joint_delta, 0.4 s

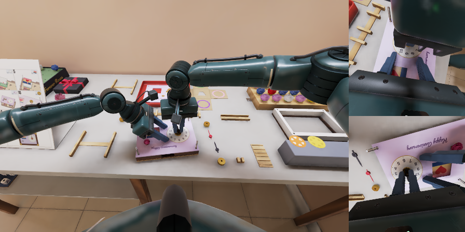R joints 95 15 -103 88 95 -78 65, 462 -14 57, 0 0 -100, -12 99 0, 11. L joints 71 43 -84 104 93 -49 -29, 455 36 44, 8 -65 -76, -99 -12 0, 50. Torso joints 326. Base. Head 0 44. Camera 110 0 458, 72 0 -69, 0 -100 0

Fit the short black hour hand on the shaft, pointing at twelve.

R499498494498501507502489 L494493490492486503503499 B500500500
